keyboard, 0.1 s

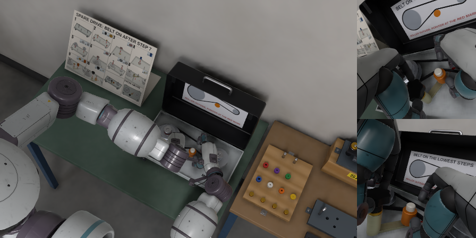R 157 1675 793, -33 79 51, 21 -47 86, 26, tips 25 26 133, 25 91 135, 9 54 93. L 72 1645 758, 0 100 0, 2 0 -100, 29, tips 23 -24 133, 25 -92 135, 9 -55 93. Base. Camera 2537, 4 87 49, 100 -5 0

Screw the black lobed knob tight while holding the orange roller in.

R> x1 L> x1
